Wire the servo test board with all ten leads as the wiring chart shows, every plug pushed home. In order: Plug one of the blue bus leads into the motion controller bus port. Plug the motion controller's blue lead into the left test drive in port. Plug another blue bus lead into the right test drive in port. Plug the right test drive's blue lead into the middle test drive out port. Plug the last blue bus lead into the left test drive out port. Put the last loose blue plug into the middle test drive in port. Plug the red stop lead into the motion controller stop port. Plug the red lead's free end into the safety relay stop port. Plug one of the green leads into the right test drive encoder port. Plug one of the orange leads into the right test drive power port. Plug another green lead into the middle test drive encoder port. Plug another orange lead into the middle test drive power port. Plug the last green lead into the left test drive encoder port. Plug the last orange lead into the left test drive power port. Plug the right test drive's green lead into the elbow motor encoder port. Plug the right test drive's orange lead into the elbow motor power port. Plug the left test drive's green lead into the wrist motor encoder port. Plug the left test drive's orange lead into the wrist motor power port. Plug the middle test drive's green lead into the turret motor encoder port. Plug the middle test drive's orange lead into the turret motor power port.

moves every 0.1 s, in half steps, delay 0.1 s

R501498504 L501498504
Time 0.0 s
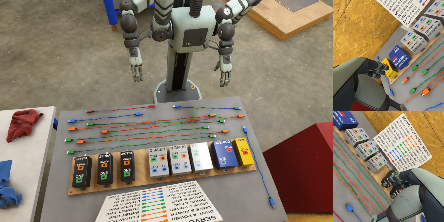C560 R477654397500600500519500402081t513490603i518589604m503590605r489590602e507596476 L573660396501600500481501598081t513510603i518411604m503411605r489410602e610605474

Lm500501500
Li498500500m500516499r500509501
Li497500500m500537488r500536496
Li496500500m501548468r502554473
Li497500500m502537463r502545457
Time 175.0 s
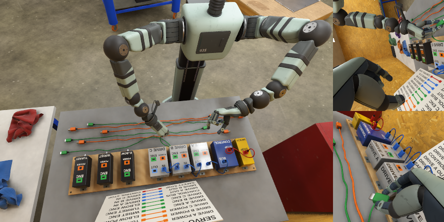C560 R507713343521597507569490428006t513526605i513551606m506538553r492536547e462610384 L555657323461559429592519465020t512483605i512438605m505464562r492466555e638593391

R380476495480470527500 L450542465494498500500
R386474494478468526500 L451540467494500500500
R409468479470462527500 L452540469494500502500
R444466461461456528500 L454538470494500502500
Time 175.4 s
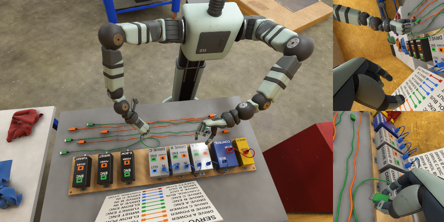C560 R481708341502600494585495447006t513526605i513551606m506538553r492536547e458603391 L544666316461556427592518465020t512483605i512438605m505464562r492466555e628603383

R491462443455454524500t502512497 L456536470
R530464433453452518500 L461532472496500501500
R558470427454452513500 L465530477496500501500
R572484425457456510500 L469526482496500501500
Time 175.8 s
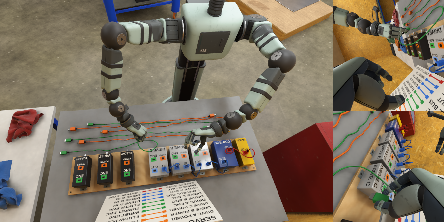C560 R480701327494592461598498481006t513525605i513551605m506538553r492536547e462601389 L534674309460554425592518465020t512483605i512438605m505464562r492466555e618614378

R582506434461464504500 L475520484496500501500
R580530446468472501500 L480514488
R551544465476478499500 L490506495
R523546483482482498500
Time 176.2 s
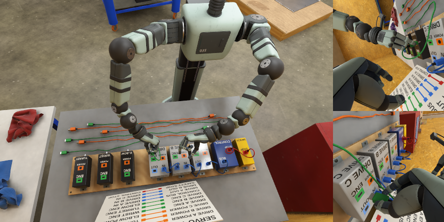C560 R496703312504578438600500507006t514525605i513551605m506538553r492536547e468608380 L529678305460552425591519464020t512483605i512438605m505464562r492466555e612623377

R505528496
R501508502496498500500
hold
hold
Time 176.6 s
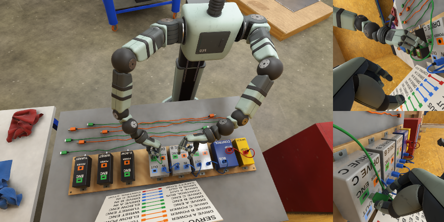C560 R497708310509574433599500513006t514525605i513551605m506538553r492536547e469617377 L528678305460552425592518464020t512483605i512438605m505464562r492466555e611623377

hold
hold
L503500503
hold
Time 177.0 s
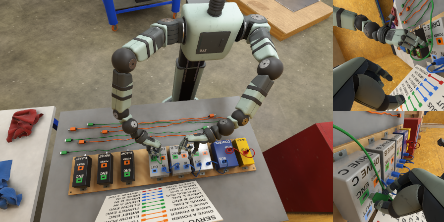C560 R497708310508574433599500513006t514525605i513551605m506538553r492536547e469617377 L528678305460552425592519464020t512483605i512438605m505464562r492466555e611623377

L504498505
hold
R501498504
hold
R497500503499500498500
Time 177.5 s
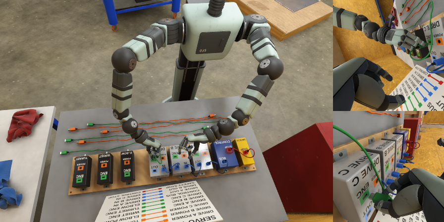C560 R497708310508574433599500513006t514525605i513551605m506538553r492536547e469617377 L529678305460552425592519464020t512483605i512438605m505464562r492466555e612623377

R491502504500498496500
R491502504500498496500
hold
hold
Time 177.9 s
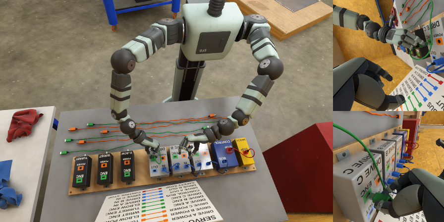C560 R496709311511574434599498514006t514525605i513551605m506538553r492536547e467620377 L529678305460552425592518464020t512483605i512438605m505464562r492466555e612623377

hold
hold
R501498504
hold
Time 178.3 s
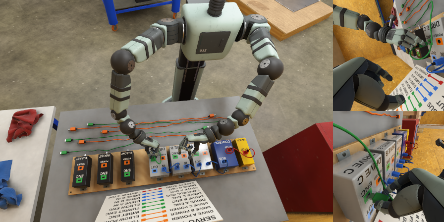C560 R496709311511574434599498514006t514525605i513551605m506538553r492536547e467620377 L529678305460552425592519464020t512483605i512438605m505464562r492466555e612623377

R501498504
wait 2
Rt501514495i502486495
Rt501515495
R503502503
R501506504
